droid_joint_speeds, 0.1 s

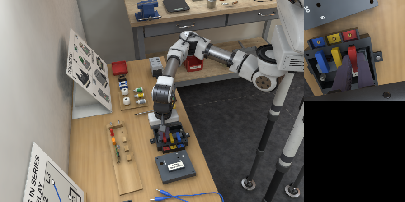R joints 27 99 -87 112 -81 89 -26, 635 230 63, 0 0 -100, 93 36 0, 11. Torso joints 589. Base. Camera 498 966 926, 17 -72 -67, -98 -18 -6

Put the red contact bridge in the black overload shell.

[0.00, -0.01, -0.01, 0.00, -0.01, -0.01, 0.00, 1.00, 0.000, 0.000, 0.000, 0.00]
